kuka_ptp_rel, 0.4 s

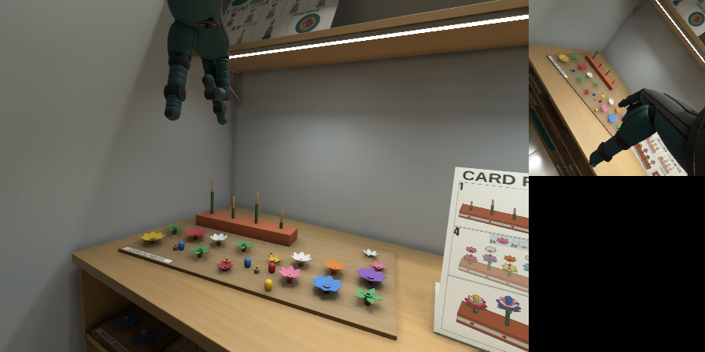R joints 29 -7 -8 102 24 56 -45, 414 -177 330, 0 0 -100, 100 0 0, 61, tips 13 -11 103, 13 89 104, 5 37 67. Torso joints 527. Base. Camera 155 -327 314, 94 29 -16, 30 -95 5

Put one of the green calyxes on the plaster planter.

PTP_REL {A1 -0.09, A2 -0.10, A3 0.06, A4 0.54, A5 0.03, A6 -0.46, A7 -0.04}
GRIP(60.7)
SET_middle({middle_x 0.2, middle_y -1.4, middle_z -2.7})
SET_torso({t1 -6.7})
